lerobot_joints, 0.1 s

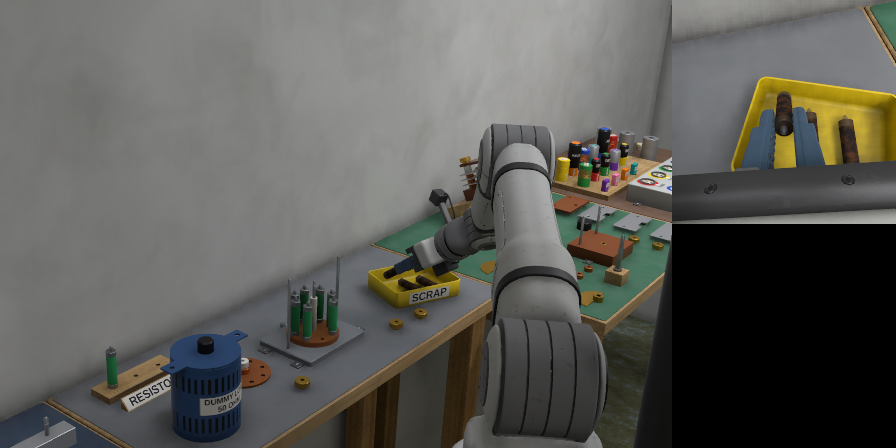R joints 68 69 62 79 37 -110, 483 -702 865, 74 -27 -61, -34 -94 0, 14. Torso joints 541. Camera -109 852 1603, 40 -84 -37, -90 -44 4
{"j1.pos": 68.2, "j2.pos": 69.4, "j3.pos": 61.6, "j4.pos": 78.5, "j5.pos": 37.0, "j6.pos": -110.5, "grip.pos": 13, "t1.pos": 541.1}

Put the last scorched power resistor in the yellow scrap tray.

{"j1.pos": 68.2, "j2.pos": 71.1, "j3.pos": 60.5, "j4.pos": 79.3, "j5.pos": 36.8, "j6.pos": -111.4, "grip.pos": 24, "t1.pos": 541.3}
